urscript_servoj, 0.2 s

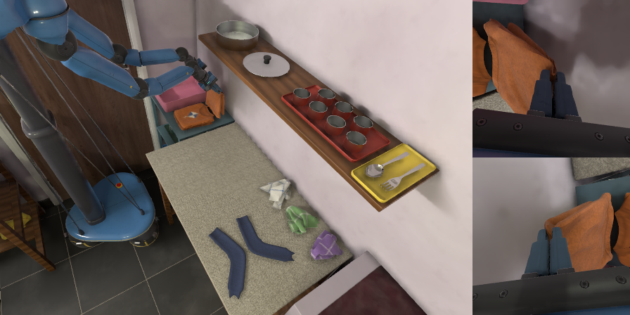R joints -15 34 59 -20 -55 -63, 761 -96 231, 66 -11 -74, -74 6 -67, 7. L joints -14 36 55 -2 -48 -82, 773 47 230, 66 -14 -74, 74 -6 67, 8. Torso joints 835. Base. Camera 79 -1228 1147, 40 53 -75, 84 -54 7
servoj([-0.2628, 0.5896, 1.0311, -0.3416, -0.9610, -1.1061]) # right
rq_move(237) # right
servoj([-0.2464, 0.6307, 0.9540, -0.0305, -0.8455, -1.4295]) # left
rq_move(234) # left
set_torso([0.835])
set_base([0.000, 0.000, 0.0000])

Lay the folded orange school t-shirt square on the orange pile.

servoj([-0.2707, 0.5355, 1.1116, -0.3471, -0.9827, -1.1058]) # right
rq_move(243) # right
servoj([-0.2536, 0.5793, 1.0341, -0.0363, -0.8715, -1.4215]) # left
rq_move(237) # left
set_base([0.000, 0.000, -0.0002])
